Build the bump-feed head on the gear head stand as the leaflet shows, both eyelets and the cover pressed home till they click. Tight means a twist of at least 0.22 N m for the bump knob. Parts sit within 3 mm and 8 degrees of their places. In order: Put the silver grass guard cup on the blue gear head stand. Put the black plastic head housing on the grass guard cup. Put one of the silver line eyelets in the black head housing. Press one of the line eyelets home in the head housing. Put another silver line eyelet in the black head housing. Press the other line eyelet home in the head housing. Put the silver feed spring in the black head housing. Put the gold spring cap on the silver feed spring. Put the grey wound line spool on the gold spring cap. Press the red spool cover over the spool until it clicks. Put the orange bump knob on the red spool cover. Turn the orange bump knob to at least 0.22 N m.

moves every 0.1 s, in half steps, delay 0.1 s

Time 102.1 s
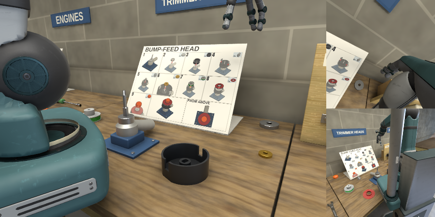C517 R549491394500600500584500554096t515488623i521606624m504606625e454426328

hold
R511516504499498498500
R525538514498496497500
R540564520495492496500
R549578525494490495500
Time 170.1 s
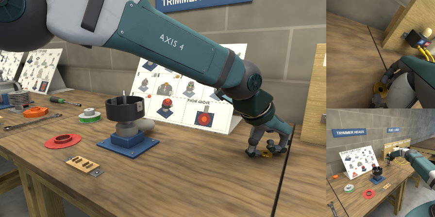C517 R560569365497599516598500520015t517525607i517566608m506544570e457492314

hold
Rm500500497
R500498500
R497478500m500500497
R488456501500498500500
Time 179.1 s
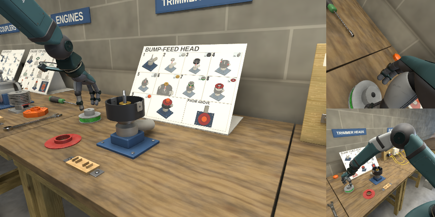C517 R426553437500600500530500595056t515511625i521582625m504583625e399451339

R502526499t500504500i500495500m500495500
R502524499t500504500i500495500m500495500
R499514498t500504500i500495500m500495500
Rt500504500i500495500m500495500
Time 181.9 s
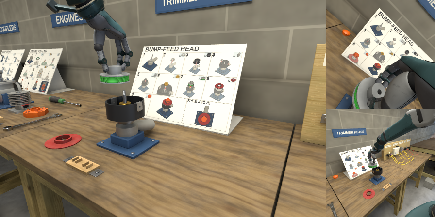C517 R466515391500600500564500577030t515523624i521567625m504569625e398431303

R534520462500510500500
R518520481
hold
hold
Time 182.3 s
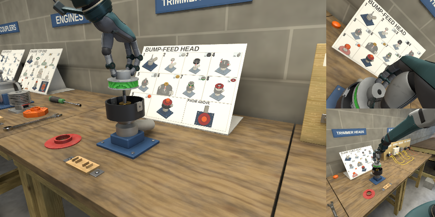C517 R472517384500600500569500573030t515523624i521567625m504569625e399430301

hold
R500502500499498498500
R497504500498496497500
R497514500
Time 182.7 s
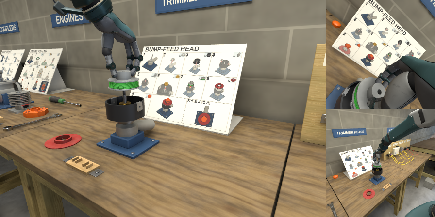C517 R472518384501600500568500573030t515523624i521567625m504569625e399430301

R499524498
R500534500
R500538500500500500500
R500540500
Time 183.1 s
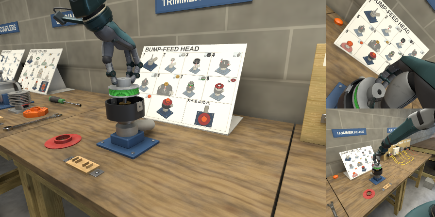C517 R472523384501600499567500574030t515523624i521567625m504569625e400431302

R500540500
R500538500
R500532500
R500518500
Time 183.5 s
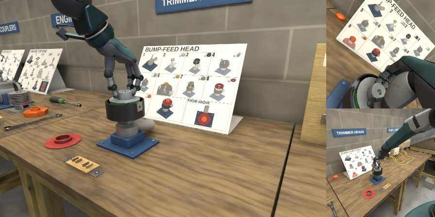C517 R472531384501600499567500574030t515523624i521567625m504569625e403432305

hold
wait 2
R500500500t500510498i499494498m501496498
Rt500501500i500499500m500499500
Rt500498500i500502500m500502500
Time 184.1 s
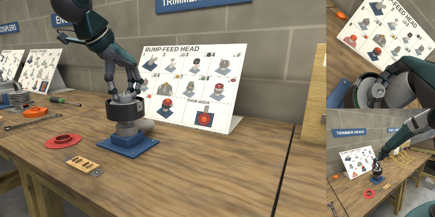C517 R472533384501600499567500574030t515523624i521567625m504569625e404433306

Rt500496500i500504500m500504500
Rt500495500i500508500m500508500
Rt500495500i500508500
Rt500498500i500505500m500504500
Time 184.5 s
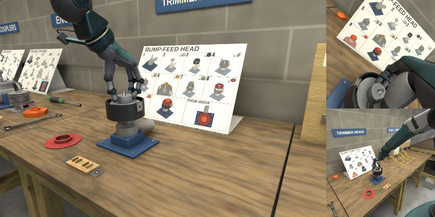C517 R472533384501600499567500574039t515519624i521572625m504573625e404433306

hold
R499494498t500501500
R500480500
R500466500
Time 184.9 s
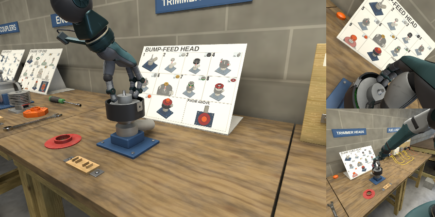C517 R472533384501600499567500574045t515517624i521577625m504577625e404433306

R500456500
R500462500
R500480500
R500494500
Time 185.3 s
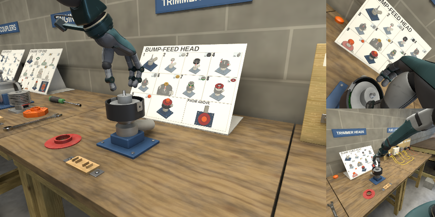C517 R472526384501600500567500574045t515517624i521576625m504577625e401431303

hold
hold
R470500503500494500500t500488500i500512500m500512500
R437500510500488500500
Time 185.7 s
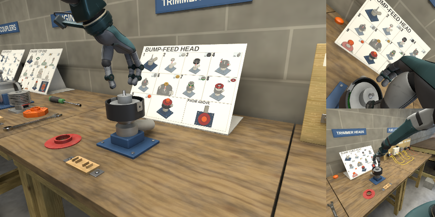C517 R472524384501600499567500574045t515517624i521576625m504577625e401431303

R410504513500484500500
R398512514500482500500
R394522515501480502500
R393530518501480502500
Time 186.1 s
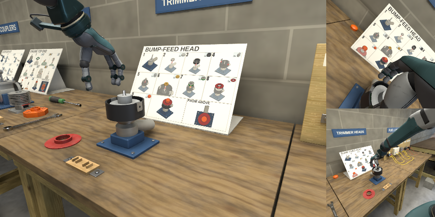C517 R456525386502600500559499581068t515506624i521588625m504588625e395429299

R396544518500480503500
R404558515500480503500
R415572514500482503500
R428584511501486502500
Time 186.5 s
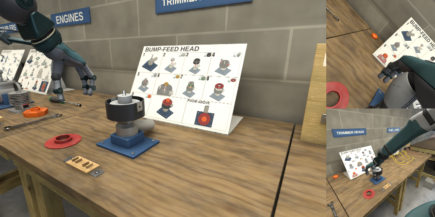C517 R435534388501600500547500588068t515505624i521588625m504589625e391428299

R446592511501490502500
R463592508501494502500
R478578504501496502500
R488558501
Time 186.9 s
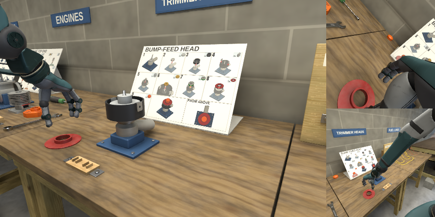C517 R424552390500600500540500592068t515505624i521588625m504589625e393432310

R496532501
hold
hold
hold
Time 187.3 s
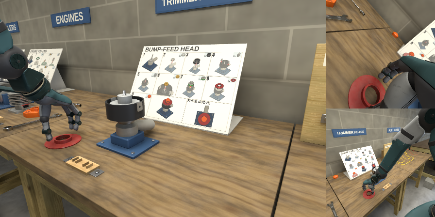C517 R423560390500600500539500592068t515505624i521588625m504589625e396435316

R500508500t500506500i500494500m500495500
R500518500498500501500
R500520500m500495500
R500516500t500505500i500495500m500495500
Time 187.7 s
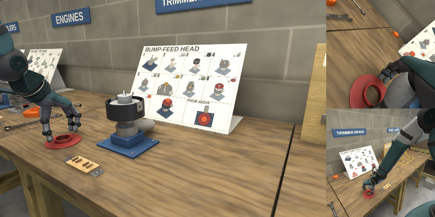C517 R423562390500600500539500592061t515509624i521584625m504585625e396436318

R500510500t500504500i500495500m500495500
Rt500504500i500495500m500495500
Rt500504500i500495500m500495500
Rt500504500i500495500m500495500
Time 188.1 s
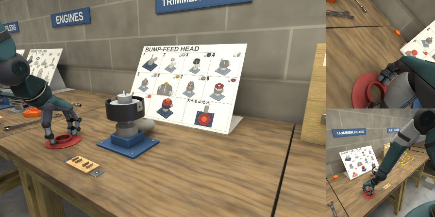C517 R423564391500600500539500592051t515514624i521579625m504580625e397437320

Rt500504500i500495500m500495500
Rt500499500i500501500m500495500
Rt500502500i500499500m500499500
Rt501509499i500495499m500498499
R500496500t501516498i500491499m501497499
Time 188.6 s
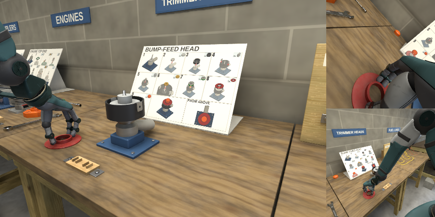C517 R423564391500600500539500592046t515515624i521575625m504575626e397437320

R500478500t501517497i500490498m501495498
R502454499t501517497i499489498m500494498
R508426497500502500500i499489498m500493498
R516406498500504500500
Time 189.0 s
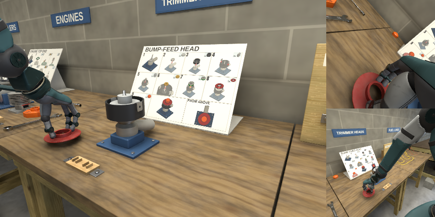C517 R423558390500600500539500592042t515517624i521574625m504575625e395435316

R528398497500506500500
R541402494500508500500
R558410491500512500500
R572420489498516501500
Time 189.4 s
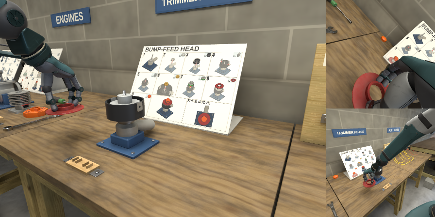C517 R429537390500600500544500590042t515517624i521574625m504575625e391429302

R583432487498518501500
R593444487500520500500
R601458484500520500500
R607470482499520498500
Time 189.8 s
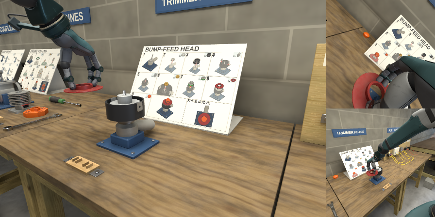C517 R446524388499600500556500583042t515517624i521574625m504575625e391428297

R607484482499518498500
R600498483500518500500
R579510485502514499500
R556516488502510499500
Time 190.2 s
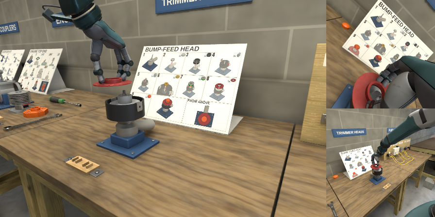C517 R467521385499600499566501575042t515517624i521574625m504575625e397430301

R530512493
R512506496
hold
hold
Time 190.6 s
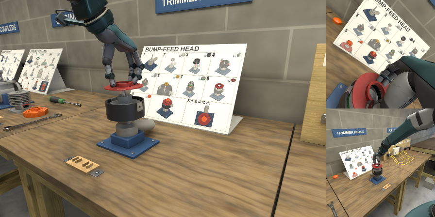C517 R472523384499600500569501573042t515517624i521574625m504575625e401431303

R500502497500502500500
R500504497503504500500
R499510498503504500500
R500518500
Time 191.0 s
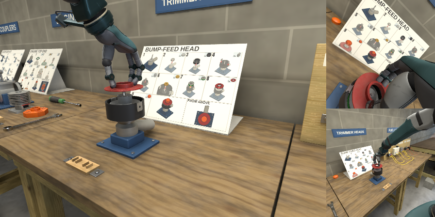C517 R472524383499600501570500572042t515517624i521574625m504575625e401431303

R500524500
R500526500t500516497
R499526498
R500524500
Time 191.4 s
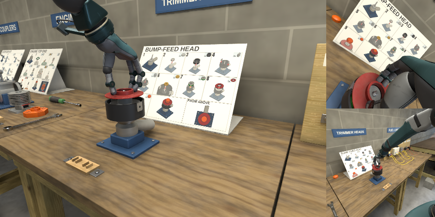C517 R472529383499600501570500571042t515517624i521574625m504575625e402432304

R500514500
hold
R500500500
hold
R500502500
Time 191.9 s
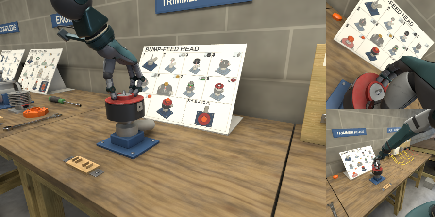C517 R472532384499600501570500571042t515517624i521574625m504575625e403433305

R500508500
R500514500
R500520500
R499526498
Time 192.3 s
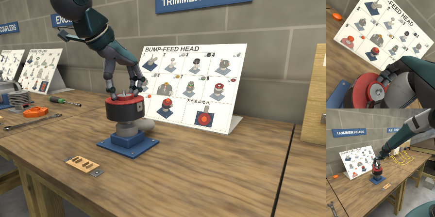C517 R472532384499600502570499571042t515517624i521574625m504574625e404433305

R499526498
hold
R500516497
R499506498
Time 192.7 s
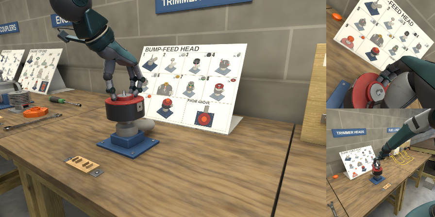C517 R472532384499600502570499571042t515516624i521573625m504574625e404433306

R499498498
R500492497
R500490497
R500492500
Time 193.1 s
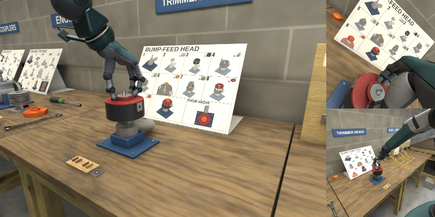C517 R472532384499600501570500571042t515517624i521574625m504574625e403433305

hold
hold
R500502500t501513498i500492498m500495499
R500506500t500504500i500497500m500498500
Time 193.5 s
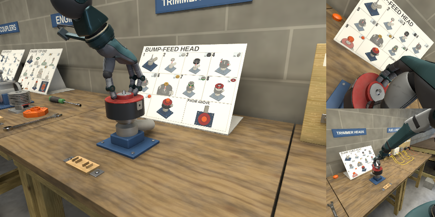C517 R472531384499600501570500571042t515517624i521574625m504574625e403433305

Rt500499500i500501500m500501500
Rt500497500i500503500m500503500
R502488499t500495500i500505500m500505500
R502476499t500493500i500509500m500508500
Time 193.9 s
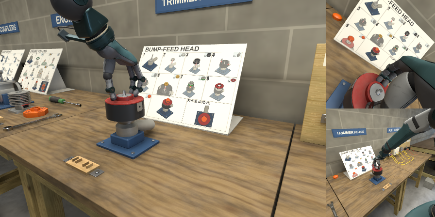C517 R472532384499600501570500571046t514515624i521575625m504576625e404433305

R500466500t500496500i500507500
R499462498t501499500m500504500
R500474500i500501500
R500490500
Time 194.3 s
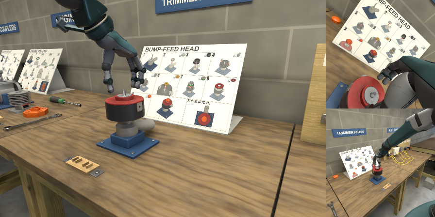C517 R472526384499600501570500571059t514510624i521583625m504583625e401431303

hold
hold
hold
Rt500498501i499503501m501495499
Rt500491501i498511501m501479489
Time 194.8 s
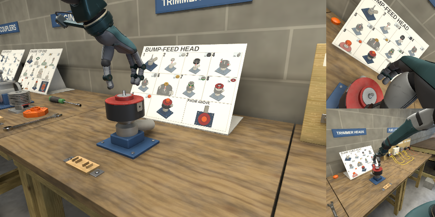C517 R472524384499600501570500571058t515510624i521584625m504583625e401431303

Rt500483500i496517499m501466472
Rt500481498i495518497m502467457
Rt500486498m501482463
Rm500493478
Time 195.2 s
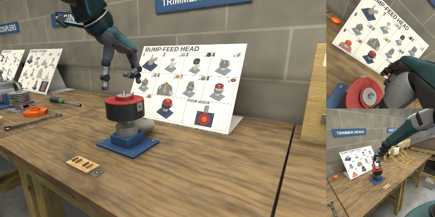C517 R472524384499600501570500571067t515493624i517602624m505547590e401431303

Ri499502500m501498493
Rm500499496
hold
hold
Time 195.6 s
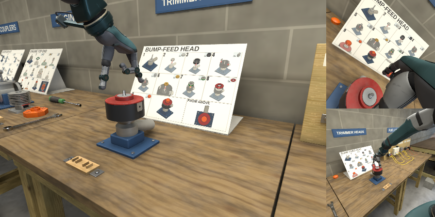C517 R472524384499600501570500571072t515488623i515606623m506543577e401431303

R500480500t500505501i500494502
R500464500t500511501i500488502
R499470498t500514501
Rt500512500i500488500
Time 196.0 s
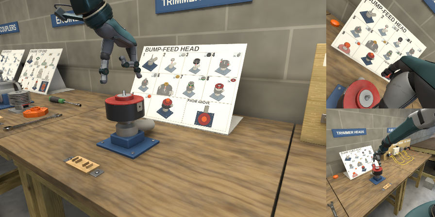C517 R472520384499600501570499571060t515495624i515597626m506544575e400431302

Rt500505501i500496501m500500499
Rt500504500i500498500
Rt500507500i500496500 B501500500
Rt500515499i500488499m500500497 B509500500
